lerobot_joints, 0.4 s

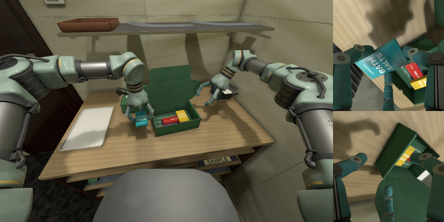R joints 99 30 -107 45 -79 108 51, 614 -220 129, -16 49 -86, -25 82 51, 86, tips 0 -51 146, 44 26 146, -44 25 146. L joints 105 30 -101 100 -110 102 48, 496 124 124, 0 0 -100, 98 19 0, 59, tips 0 36 146, 33 -19 146, -33 -19 147. Torso joints 257. Base. Head 0 43. Camera 110 -1 518, 73 0 -69, 0 -100 0
{"right_j1.pos": 98.9, "right_j2.pos": 29.9, "right_j3.pos": -107.0, "right_j4.pos": 45.4, "right_j5.pos": -79.3, "right_j6.pos": 107.7, "right_j7.pos": 51.2, "right_grip.pos": 61, "right_thumb_x.pos": 0.0, "right_thumb_y.pos": -51.3, "right_thumb_z.pos": 146.3, "right_index_x.pos": 44.0, "right_index_y.pos": 25.8, "right_index_z.pos": 146.2, "right_middle_x.pos": -43.9, "right_middle_y.pos": 25.4, "right_middle_z.pos": 146.4, "left_j1.pos": 104.9, "left_j2.pos": 29.7, "left_j3.pos": -100.6, "left_j4.pos": 100.3, "left_j5.pos": -109.9, "left_j6.pos": 102.1, "left_j7.pos": 48.3, "left_grip.pos": 42, "left_thumb_x.pos": 0.0, "left_thumb_y.pos": 36.4, "left_thumb_z.pos": 146.3, "left_index_x.pos": 33.2, "left_index_y.pos": -19.3, "left_index_z.pos": 146.4, "left_middle_x.pos": -33.0, "left_middle_y.pos": -19.3, "left_middle_z.pos": 146.5, "t1.pos": 257.2, "forward.pos": 0.0, "left.pos": 0.0, "turn_left.pos": 0.0, "pan.pos": 0.1, "tilt.pos": 43.0}

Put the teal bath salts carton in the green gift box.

{"right_j1.pos": 98.9, "right_j2.pos": 29.9, "right_j3.pos": -107.0, "right_j4.pos": 45.5, "right_j5.pos": -79.3, "right_j6.pos": 107.6, "right_j7.pos": 51.3, "right_grip.pos": 61, "right_thumb_x.pos": 0.0, "right_thumb_y.pos": -51.3, "right_thumb_z.pos": 145.8, "right_index_x.pos": 43.9, "right_index_y.pos": 25.9, "right_index_z.pos": 146.2, "right_middle_x.pos": -44.1, "right_middle_y.pos": 25.4, "right_middle_z.pos": 146.4, "left_j1.pos": 102.2, "left_j2.pos": 10.8, "left_j3.pos": -100.0, "left_j4.pos": 78.7, "left_j5.pos": -108.9, "left_j6.pos": 102.6, "left_j7.pos": 48.4, "left_grip.pos": 31, "left_thumb_x.pos": 0.0, "left_thumb_y.pos": 32.0, "left_thumb_z.pos": 145.1, "left_index_x.pos": 24.8, "left_index_y.pos": -15.1, "left_index_z.pos": 144.5, "left_middle_x.pos": -23.4, "left_middle_y.pos": -15.7, "left_middle_z.pos": 144.5, "t1.pos": 257.2, "forward.pos": -0.1, "left.pos": 0.0, "turn_left.pos": 0.0, "pan.pos": 0.0, "tilt.pos": 43.0}
